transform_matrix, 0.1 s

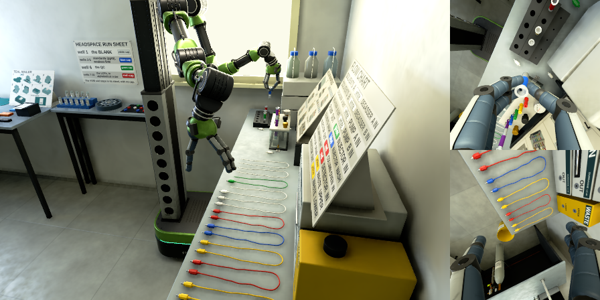R 341 -879 322, 17 -27 -95, 91 -33 26, 126, tips 0 -75 146, 12 74 147, -12 74 147. L 526 142 259, -9 -3 -100, 93 37 -10, 3, tips 0 10 145, 12 -11 146, -12 -10 147. Base. Camera 499 -1583 757, -13 87 -47, 99 13 -3
right matrix: 0.382 0.909 0.169 0.341 0.905 -0.330 -0.269 -0.879 -0.189 0.256 -0.948 0.322; gripper: 0.126; thumb: 0.000 -0.075 0.146; index: 0.012 0.074 0.147; middle: -0.012 0.074 0.147
left matrix: -0.367 0.926 -0.092 0.526 0.930 0.366 -0.030 0.142 0.005 -0.096 -0.995 0.259; gripper: 0.003; thumb: 0.000 0.010 0.145; index: 0.012 -0.011 0.146; middle: -0.012 -0.010 0.147
base: 0.000 0.000 0.000

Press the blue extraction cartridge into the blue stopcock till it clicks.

right matrix: 0.382 0.909 0.169 0.341 0.905 -0.330 -0.270 -0.878 -0.189 0.256 -0.948 0.322
left matrix: -0.284 0.954 -0.098 0.543 0.959 0.283 -0.029 0.063 0.000 -0.102 -0.995 0.259; gripper: 0.000; thumb: 0.000 0.003 0.142; index: 0.012 -0.005 0.144; middle: -0.012 -0.002 0.144
